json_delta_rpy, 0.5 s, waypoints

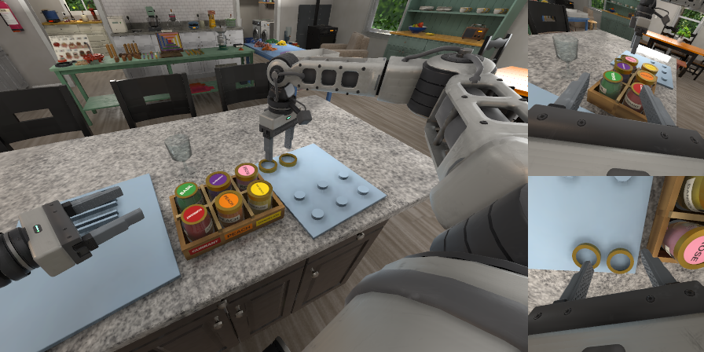R 478 -360 96, 0 0 -100, -20 98 0, 74. L 456 23 139, 26 -96 -14, -96 -26 0, 77. Base. Head -35 42. Camera 109 -48 425, 61 -43 -66, -58 -82 0

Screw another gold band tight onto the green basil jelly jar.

{"right": {"position": {"x": 25.7, "y": -64.2, "z": -39.3}, "rotation": {"roll": 0.0, "pitch": -0.1, "yaw": 18.2}}, "left": {"position": {"x": 0.1, "y": 0.1, "z": -0.1}}, "base": {"forward": 0.0, "left": -0.1, "turn_left": 0.0}}
